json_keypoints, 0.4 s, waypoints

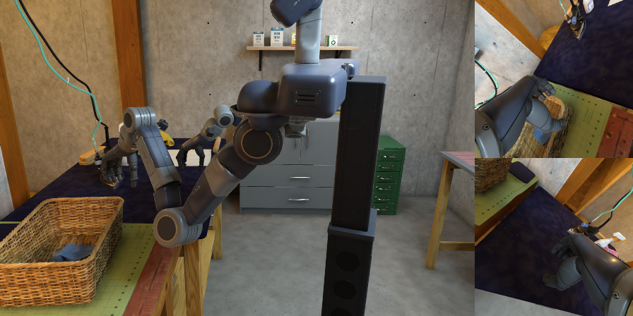R 499 -223 1027, 6 2 -100, 97 24 6, 49, tips 15 15 124, 21 79 126, 4 79 125, -13 79 122, -28 82 110. L 540 106 1091, 1 0 -100, -96 28 -1, 62, tips 15 -10 124, 21 -85 125, 4 -88 125, -12 -84 121, -28 -87 109. Base. Camera -161 947 1511, 35 -88 -32, -93 -37 0
{"right": {"points": [492.6, -224.7, 1147.0, 466.0, -231.2, 1025.2, 532.9, -214.3, 1029.3], "thumb": [14.9, 14.8, 124.1], "index": [21.0, 78.8, 125.6], "middle": [3.9, 79.1, 125.4], "ring": [-12.6, 79.5, 121.8], "little": [-27.7, 82.0, 109.6]}, "left": {"points": [539.7, 106.7, 1211.3, 501.1, 117.7, 1091.0, 579.8, 94.8, 1091.6], "thumb": [15.0, -9.5, 124.4], "index": [20.9, -84.9, 125.2], "middle": [4.2, -88.0, 125.2], "ring": [-12.4, -84.3, 121.3], "little": [-27.6, -86.5, 109.4]}, "base": [0.0, 0.0, 0.000]}

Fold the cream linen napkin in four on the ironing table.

{"right": {"points": [516.8, -224.1, 1142.5, 483.3, -231.9, 1022.4, 550.6, -215.4, 1022.6], "thumb": [15.0, 15.4, 124.1], "index": [21.0, 79.3, 125.6], "middle": [3.9, 78.7, 125.4], "ring": [-12.5, 78.9, 121.8], "little": [-27.5, 81.4, 109.5]}, "left": {"points": [517.0, 56.9, 1193.1, 482.2, 61.9, 1072.8, 553.4, 51.3, 1073.3], "thumb": [15.0, -14.4, 124.4], "index": [20.9, -78.5, 125.2], "middle": [4.3, -82.3, 125.2], "ring": [-12.4, -80.3, 121.3], "little": [-27.6, -82.4, 109.3]}, "base": [0.0, -0.1, 0.000]}
